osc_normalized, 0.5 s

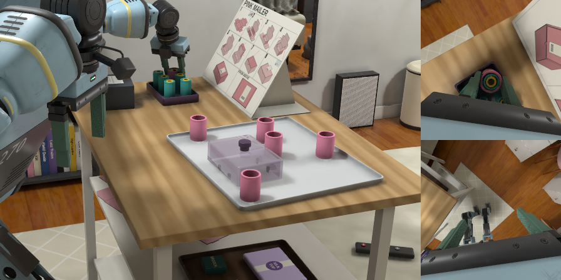R 360 -239 288, 0 0 -100, 0 -100 0, 110. L 133 867 63, 4 32 -95, 99 -10 1, 43. Base. Camera 805 -1110 698, -25 89 -38, 96 28 2

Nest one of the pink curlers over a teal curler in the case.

[0.000, 0.000, 0.000, 0.000, 0.000, 0.000, -1.00, -0.001, 0.001, -0.002, 0.000, 0.000, 0.000, -0.02, 0.000, 0.000, 0.000]
